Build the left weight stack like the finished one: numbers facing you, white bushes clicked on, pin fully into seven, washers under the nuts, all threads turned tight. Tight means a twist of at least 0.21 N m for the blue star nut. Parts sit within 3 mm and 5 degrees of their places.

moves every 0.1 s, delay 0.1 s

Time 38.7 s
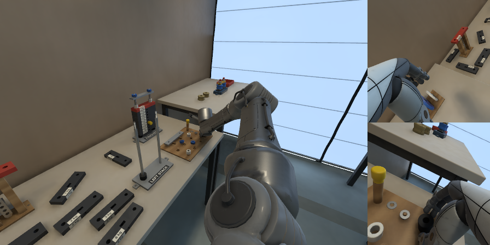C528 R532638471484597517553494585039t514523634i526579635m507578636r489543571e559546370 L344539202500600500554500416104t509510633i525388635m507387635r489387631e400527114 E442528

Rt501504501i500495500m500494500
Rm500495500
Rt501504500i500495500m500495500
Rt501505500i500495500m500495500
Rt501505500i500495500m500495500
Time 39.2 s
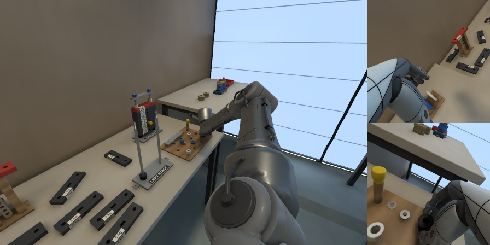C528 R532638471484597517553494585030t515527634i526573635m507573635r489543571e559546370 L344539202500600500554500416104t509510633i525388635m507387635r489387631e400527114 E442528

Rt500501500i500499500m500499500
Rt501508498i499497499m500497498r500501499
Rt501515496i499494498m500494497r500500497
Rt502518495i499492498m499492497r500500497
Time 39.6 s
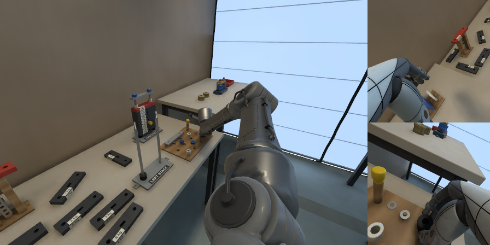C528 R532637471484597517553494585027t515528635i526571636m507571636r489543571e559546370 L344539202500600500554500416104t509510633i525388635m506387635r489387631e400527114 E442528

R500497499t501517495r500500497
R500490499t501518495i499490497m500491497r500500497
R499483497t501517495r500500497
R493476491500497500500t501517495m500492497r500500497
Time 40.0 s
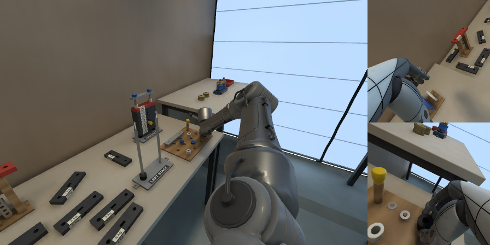C528 R532635471484597517553494585024t515530634i526571635m507570635r489543566e560544369 L344539202500600500554500416104t509510633i525388635m507387635r489387631e400527114 E442528

R487472483500493501500t501517495r500501497
R480466476501488502500t501517495r500501497
R476463472501484503500t501518495
R475462471500482504500t501518495r500501498
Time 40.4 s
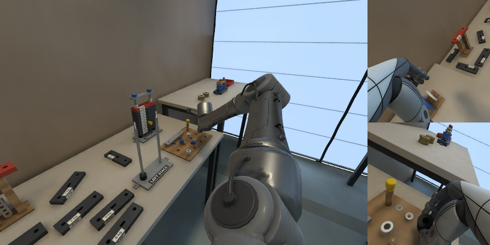C528 R527626465481597516545494589024t515530634i526571635m507569635r489544563e566538365 L344539202500600500554500416104t509510633i525388635m507387635r489387631e400527114 E442528

R476463472500481504500t501518495
R477465474499480505500t501518495r500502499
R478467475499480505500t501518495
R479469476499480505500t501518495
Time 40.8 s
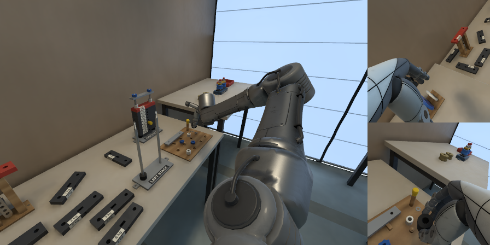C528 R516611454473596511520495598024t515530634i526571635m507569635r489546561e575530358 L344539202500600500554500416104t509510633i525388635m507387635r489387631e400527114 E442528

R479470477499480504500t501518495
R480471478498480504500t501518495
R481471479498481504500t501518495
R480472479498481504500t501518495
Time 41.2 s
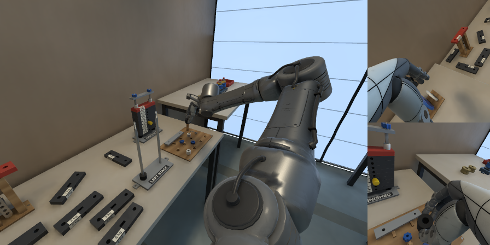C528 R506597443465594499489497599024t515530634i526571635m507569635r489547561e581525352 L344539202500600500554500416104t509510633i525388635m507387635r489387631e400527114 E442528

R481471479498480504500t501518495
R480472479498480504500t501518495
R480471478497481503500t501518495
R479471478497481503500t501518495
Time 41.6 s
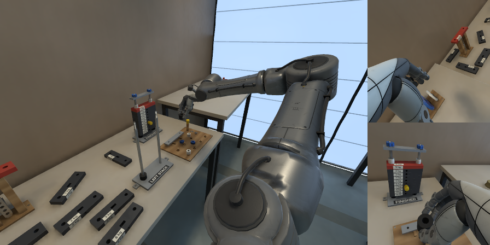C528 R499587436462592489466498594024t515530634i526571635m507569635r489547561e582524350 L344539202500600500554500416104t509510633i525388635m507387635r489387631e400527114 E442528

R478471477497480503500t501518495
R477470476497480503500t501518495
R475469475496480502500t501518495
R473467473496481502500t501518495
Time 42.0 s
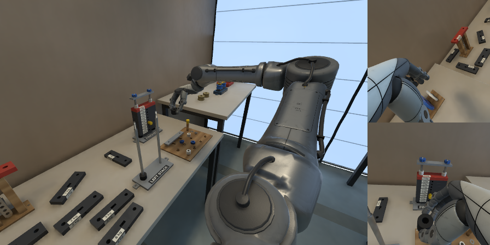C528 R488574424464589473439499579024t515530634i526571635m507569635r489547561e580525353 L344539202500600500554500416104t509510633i525388635m507387635r489387631e400527114 E442528

R471467471496481502500t501518495
R471471469496483501500t501518495
R472477470497486501500t501518495
R479490477498490501500t501518495
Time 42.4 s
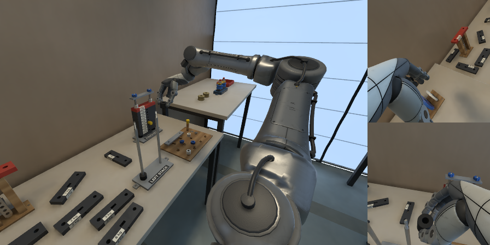C528 R477562412471587461421501561024t515530634i526571635m507569635r489547561e574525357 L344539202500600500554500416104t509510633i525388635m507387635r489387631e400527114 E442528

R487502485498493501500t501518495
R495505493t501517495
R499502497t501517495
Rt501518495
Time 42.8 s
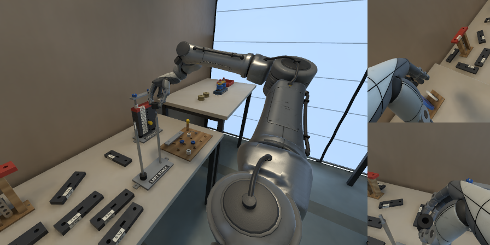C528 R472561407473586457416501554024t515530634i526571635m507569635r489547561e573525358 L344539202500600500554500416104t509510633i525388635m507387635r489387631e400527114 E442528

Rt501518495
Rt501518495
Rt501517495
R501500500t501517495
Rt501518495
Rt501518495
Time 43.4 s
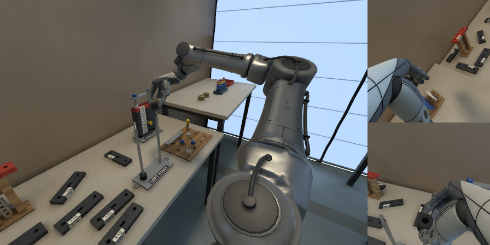C528 R472562407473586456416501554024t515530634i526571635m507569635r489547561e573525358 L344539202500600500554500416104t509510633i525388635m507387635r489387631e400527114 E442528

Rt501517495i498490497
Rt501517495
Rt501518495
R500500499502500499500t501518495m500493498
R500503499504500497500t501518495
R500507499504500497500t501518495
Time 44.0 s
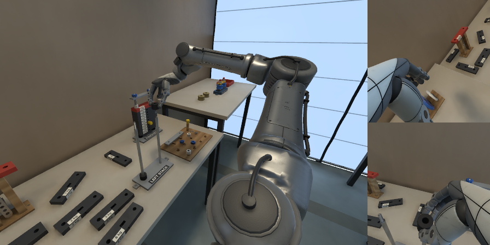C528 R472562407474587458416501554024t515530634i526571635m507569635r489547561e573525358 L344539202500600500554500416104t509510633i525388635m507387635r489387631e400527114 E442528

R501512499503500498500t501518495
R501517499502500499500t501518495
R501519499t501518495
R501520499t501518495
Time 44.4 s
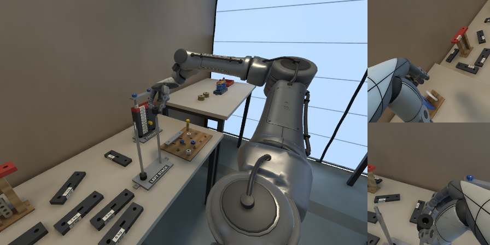C528 R472569407477589461416502554024t515530634i526571635m507569635r489547561e573526358 L344539202500600500554500416104t509510633i525388635m507387635r489387631e400527114 E442528

R501522499t501518495
R501528499t501518495
R500536499t501518495
R500543499t501518495
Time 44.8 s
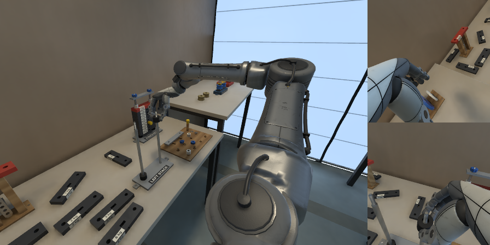C528 R472581407477589461416502554024t515530634i526571635m507569635r489547561e573527359 L344539202500600500554500416104t509510633i525388635m507387635r489387631e400527114 E442528

R501547499t501518495
R501549499t501518495
R501550499t501518495
R501550499t501518495
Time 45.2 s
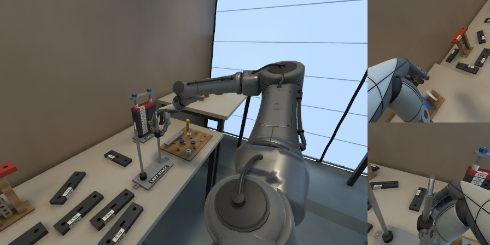C528 R472599407477589461416502554024t515530634i526571635m507569635r489547561e571528360 L344539202500600500554500416104t509510633i525388635m507387635r489387631e400527114 E442528

R501549499t501518495e484508511
R500550499t501518495
R500549499t500518495
R501547499t501518495
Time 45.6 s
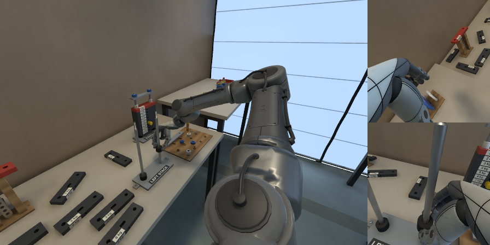C528 R472621407477589461416501554024t515529634i526571635m507569635r489547561e565532365 L344539202500600500554500416104t509510633i525388635m507387635r489387631e400527114 E442528

R501539499t501518495
R501529499t501518495
R501520499t500518495
R501511499t500518495
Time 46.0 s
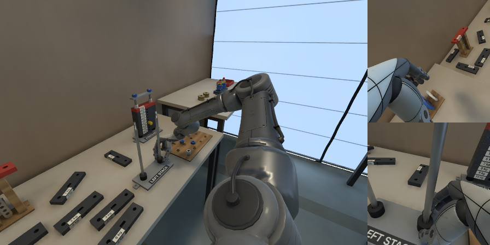C528 R472636407477589461416502554024t515529634i526571635m507569635r489547561e559539369 L344539202500600500554500416104t509510633i525388635m507387635r489387631e400527114 E442528

Rt500518495
Rt500518495
Rt500518495
Rt500518495
Rt500518495 E508502
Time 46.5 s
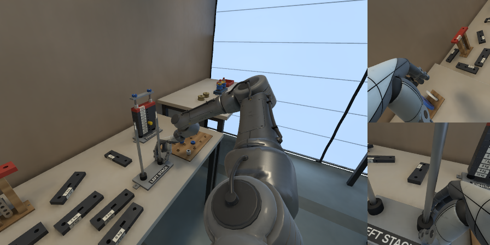C528 R472638407476589461416501554024t515529634i526570635m507569635r489547561e558540370 L344539202500600500554500416104t509510633i525388635m506387635r489387631e400527114 E442528

Rt500518495 E531506
Rt500518495 E564511
Rt500518495 E598516
Rt500518495 E622520
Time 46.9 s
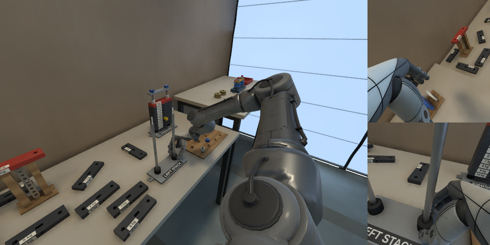C530 R509637409469589467429501570024t515529634i526570635m507569635r489547561e586540355 L342538234500600500536500407104t509510633i525388635m507387635r489387631e380527137 E454530

Rt500518495i498491498 E630522
Rt500518495 E621521
Rt500518495 E594516
R500501499t500518495 E558510
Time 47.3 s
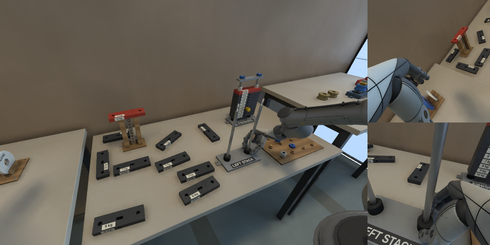C535 R598635383457589486472501596024t515529634i525571635m507569635r489547561e638538298 L367536312500600500485500401104t509510633i525388635m507387635r489387631e351525209 E483535

Rt500518495
Rt500518495
Rt500518495
Rt500518495
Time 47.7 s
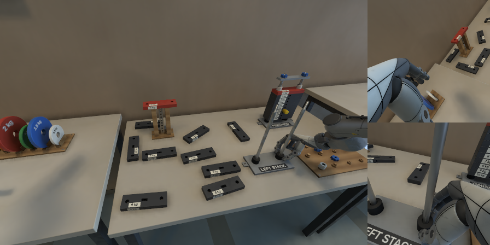C536 R612635373456589491482501598024t515529634i525571635m507569635r489547561e644537285 L375536325500600500476500403104t509510633i525388635m507387635r489387631e350524224 E489536

Rt500518495
Rt500518495
Rt500513497i499493498m500495498
R500500499t500504499i500498499m500499499
Rt500499500i500501500m500501500
hold
Ri500501500m500501500
Rt500499500i500501500m500502501
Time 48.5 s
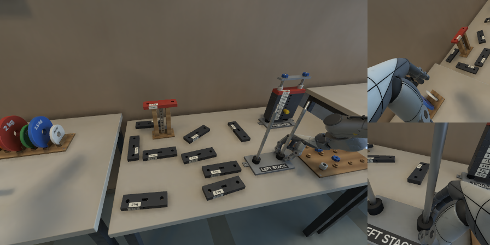C536 R612635372456589491482501598028t515527634i526572635m507570635r489547561e644537284 L376536325500600500476500403104t509510633i525388635m507387635r489387631e350524224 E489536

Rt500497500i500503500m500504501
Rt499493500i500507500m500510501r500499503
Rt499492499i500509500m500516500r500497507
Rt499491500i500510500m499520500r500497507
Rt498491500i500510500m499520500r500499506
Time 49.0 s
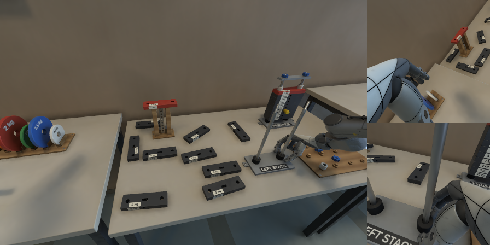C536 R612635372456589491482501598042t514521634i526579635m507578635r489545564e644537284 L376536325500600500476500403104t509510633i525388635m507387635r489387631e350524224 E489536

Ri500507500m499516500r500500504
Ri500504500
Rm500497501
Rm501491501r500500501
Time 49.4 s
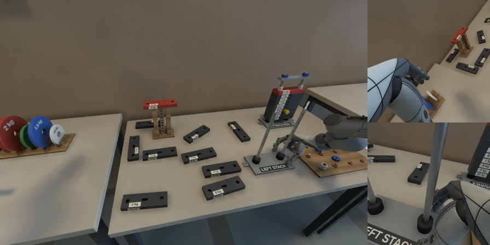C536 R612635372456589490482501598066t512512634i526589635m506599635r489544571e644537284 L376536325500600500476500403104t509510633i525388635m507387635r489387631e350524224 E489536

hold
Rm500496500
Rm500498500
R500497499m500497500
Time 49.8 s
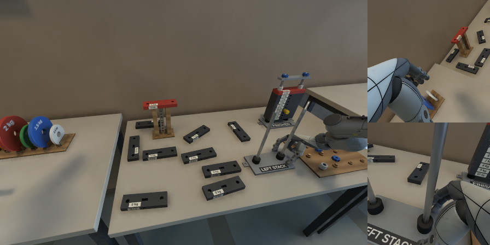C536 R612635372456589490482501598063t512512634i526589635m507592636r489544571e644537284 L376536325500600500476500403104t509510633i525388635m507387635r489387631e350524224 E489536

R500490499
R500483499
R499476499
R499471499
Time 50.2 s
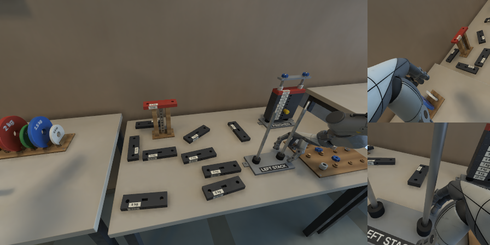C536 R612631372456589490482502598061t512512634i526589635m507589636r489544571e645536283 L376536325500600500476500403104t509510633i525388635m507387635r489387631e350524224 E489536

R500461499m500501500
R500452499
R500446499500498499500
R499443500500496499500
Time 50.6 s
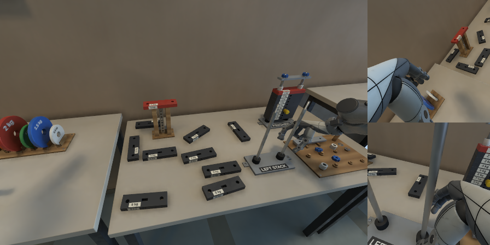C536 R612611372457590490481501598062t512512634i526589635m507590636r489544571e646528274 L376536325500600500476500403104t509510633i525388635m507387635r489387631e350524224 E489536

R499443500500495498500
R499443500501494498500
R499443500501492498500
R500442499501492498500
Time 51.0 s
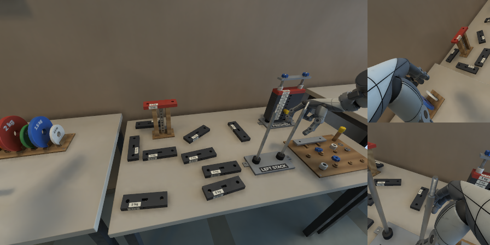C536 R612588373460591488473501596062t512512634i526589635m507590636r489544571e646525269 L376536325500600500476500403104t509510633i525388635m507387635r489387631e350524224 E489536

R499443499501491498500
R497443500501490497500
R493444502501490497500
R486448504501490497500
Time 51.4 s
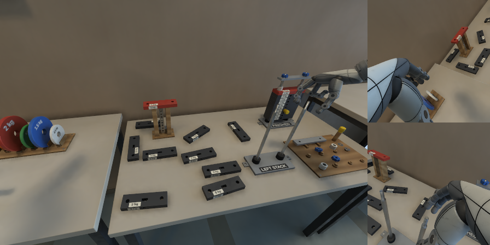C536 R612567373466593485462501592062t512512634i526589635m507590636r489544571e645523270 L376536325500600500476500403104t509510633i525388635m507387635r489387631e350524224 E489536

R471463507501489497500e491495524
R457480511501489497500e488493529
R449499513502488497500
R448513514503488497500
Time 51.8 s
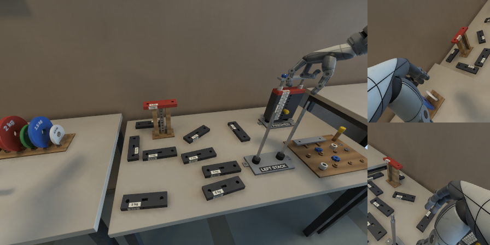C536 R596555377473595481446501584062t512512634i526589635m507590636r489544571e641521282 L376536325500600500476500403104t509510633i525388635m507387635r489387631e350524224 E489536

R449520513503488497500
R449521513503488497500
R449521513503488497500
R449521512503488497500
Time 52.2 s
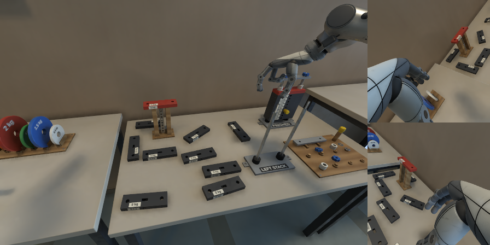C536 R578562382481596481434502575062t512512634i526589635m507590636r489544571e637522291 L376536325500600500476500403104t509510633i525388635m507387635r489387631e350524224 E489536

R450520512504487497500
R450520512504487498500e476505535
R450521513504487498500e473505535
R450520513504487498500
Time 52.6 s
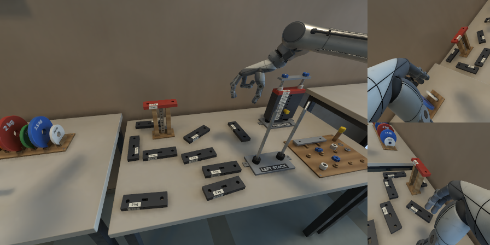C536 R557572388488598482421502561062t512512634i526589635m507590636r489544571e628524305 L376536325500600500476500403104t509510633i525388635m507387635r489387631e351524223 E489536

R449520512505487498500
R450521511505488498500
R451521510505488499500e466510531
R450521508505487499500
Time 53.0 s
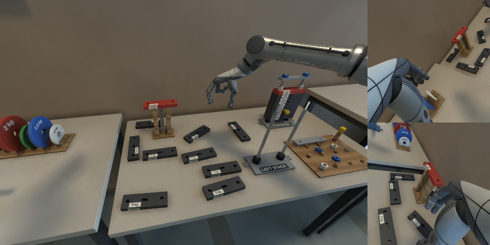C536 R536581394495599486411502546062t512512634i526589635m507590636r489544571e616528319 L376536325500600500476500403104t509510633i525388635m507387635r489387631e351524223 E489536

R449521505505487499500
R449522502505488499500
R450522499505488499500
R450523497505488499500e463513520
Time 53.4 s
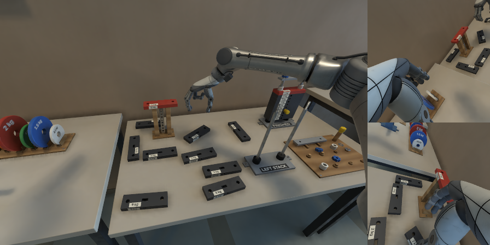C536 R515590396499600492404501528062t512512634i526589635m507590636r489544571e602533330 L376536324500600500476500403104t509510633i525388635m507387635r489387631e351524223 E489536

R451523495504489500500e463514518
R450522493504489500500e462515516
R450523492504489500500e460517515
R450523493505489500500e460517512
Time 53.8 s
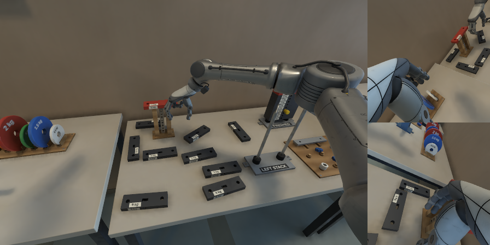C536 R494600394501600497401501512062t512512634i526589635m507590636r489544571e587539338 L376536324500600500476500403104t509510633i525388635m507387635r489387631e351524223 E489536

R451523493504490501500e458519511
R452522493504490501500e456518509
R451522493504490501500e454518506
R451522493504491501500
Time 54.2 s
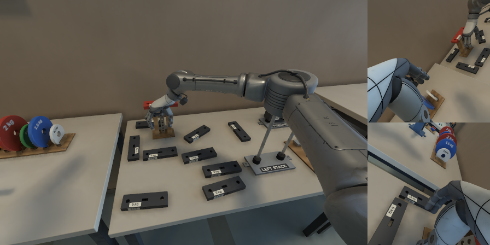C536 R473610392500600503400501497062t512512634i526589635m507590636r489544571e570545342 L376536324500600500476500403104t509510633i525388635m507387635r489387631e351524223 E489536

R451523493504492501500
R452522493503493501500
R454521493503494501500
R460518494503495501500e452516493
